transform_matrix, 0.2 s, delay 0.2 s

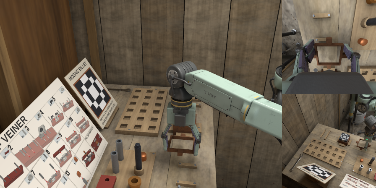R 573 143 71, -1 11 -99, 100 -4 -2, 84. Base. Camera 541 889 675, 18 -86 -48, -98 -18 -4
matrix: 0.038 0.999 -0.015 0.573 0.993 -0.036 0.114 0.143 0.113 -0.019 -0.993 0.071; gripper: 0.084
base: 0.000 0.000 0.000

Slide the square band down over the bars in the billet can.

matrix: 0.029 1.000 -0.009 0.572 0.997 -0.028 0.074 0.087 0.074 -0.011 -0.997 0.103; gripper: 0.074
